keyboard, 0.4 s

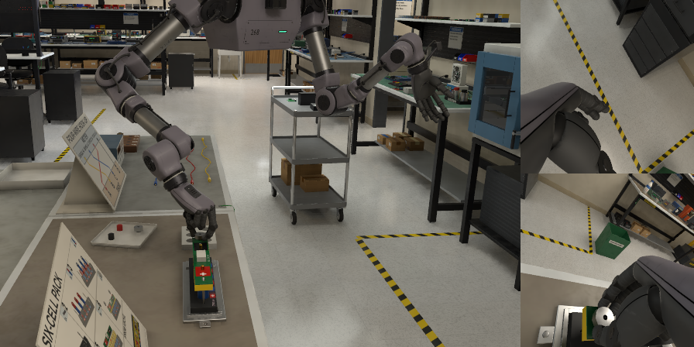R -146 567 1345, -1 100 1, 93 1 -36, 19, tips 15 29 124, 22 64 126, 5 64 125, -12 41 58, -27 37 54. L 590 283 1730, 53 58 -61, -13 -66 -74, 96, tips 15 12 123, 26 -105 124, 5 -106 125, -16 -106 122, -40 -102 103. Base. Camera 672, 1 29 96, 100 -2 0

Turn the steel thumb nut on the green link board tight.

R> d1 e36 x14 ring 0 1 -2 little 0 1 -2
